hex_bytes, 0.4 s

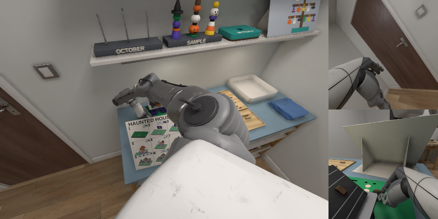R -92 712 582, 58 80 15, 27 -1 -96, 0, tips 17 44 134, 18 59 135, 7 49 68, -11 46 60. L -582 529 -134, -39 89 25, 75 46 -47, 104, tips 9 10 133, 25 -112 135, 6 -113 135, -11 -113 131. Base. Head -58 47. Camera 1571, 0 73 68, 100 0 0

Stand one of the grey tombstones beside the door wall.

7F47FC80D800800800FF8800800800800800800800800800800800800800800800800800800000800800800800800800800800800800800800800800800800800
